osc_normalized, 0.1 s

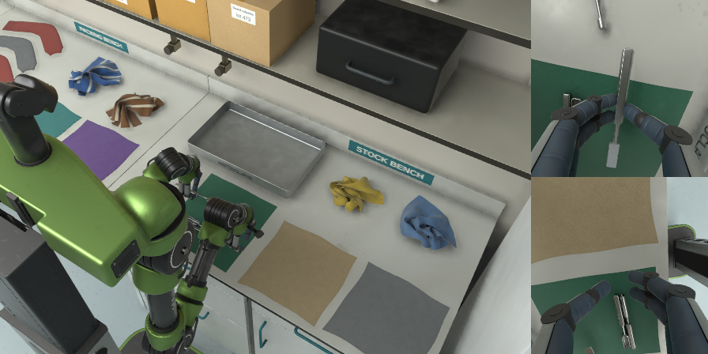R 393 -197 98, 1 0 -100, -100 8 -1, 21, tips 0 -20 146, 12 19 147, -12 19 146. L 484 69 66, 3 2 -100, 99 10 3, 7, tips 0 12 144, 12 -11 146, -12 -12 146. Base. Camera -282 -729 1437, 53 35 -77, 54 -84 -1

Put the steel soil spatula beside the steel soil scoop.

[0.000, 0.000, 0.000, 0.000, 0.000, 0.000, 0.66, 0.000, 0.000, 0.000, 0.000, 0.000, 0.000, 0.000, 0.000, 0.000, -0.055, -0.085, -0.011, 0.000, 0.000, 0.000, 1.00, 0.000, 0.000, 0.000, 0.000, 0.000, 0.000, 0.000, 0.000, 0.000, 0.000, 0.000, 0.000]
